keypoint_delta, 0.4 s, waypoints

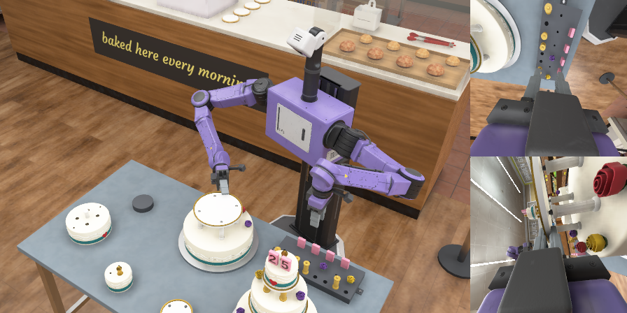R -30 1301 1417, 13 0 -99, 0 100 0, 11. L 287 1201 1183, 0 100 0, 55 0 84, 32. Base. Camera 2202, 0 62 79, 100 -1 0

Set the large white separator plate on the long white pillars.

R501510500500509501500487501 L500500500 B500500500
